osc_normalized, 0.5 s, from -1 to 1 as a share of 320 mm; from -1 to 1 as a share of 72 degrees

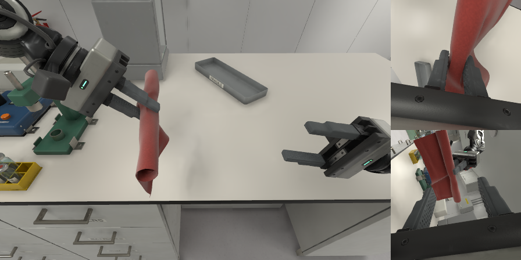R 316 -178 195, 2 99 17, 0 -17 99, 61. L 380 88 213, 10 -70 -71, -11 70 -71, 22. Base. Head 0 45. Camera 121 0 421, 71 0 -71, 0 -100 0

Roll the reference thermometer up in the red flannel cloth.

[-0.032, -0.071, -0.001, 0.000, 0.000, 0.000, -0.11, 0.054, 0.066, 0.007, 0.443, 0.221, 0.450, 0.78, 0.000, 0.000, 0.000, 0.000, 0.000]
